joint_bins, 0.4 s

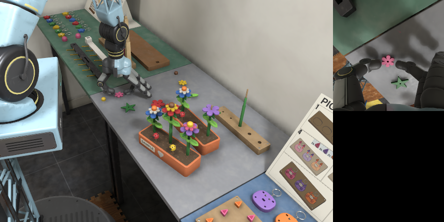R joints -52 40 -4 130 14 10 49, 372 358 15, -1 0 -100, 97 -23 0, 34, tips 0 -30 157, 30 121 160, 0 28 160, -30 124 157. Torso joints 497. Camera 276 -736 794, 21 75 -63, 97 -25 2

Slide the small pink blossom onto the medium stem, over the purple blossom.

128 130 129 127 128 127 128 36 128 132 128 128 127 129 128 122 128 128 128 128 128
